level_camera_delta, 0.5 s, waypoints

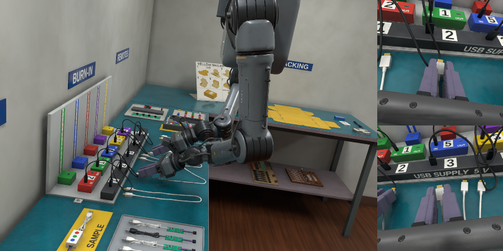R -54 545 1347, -86 50 -8, -8 2 100, 15. L -85 580 1213, -85 50 15, 17 0 98, 15. Base. Camera 605, 4 30 95, 99 -14 0

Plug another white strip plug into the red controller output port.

R486431502443537490485 L517435492528483495485 B500500500
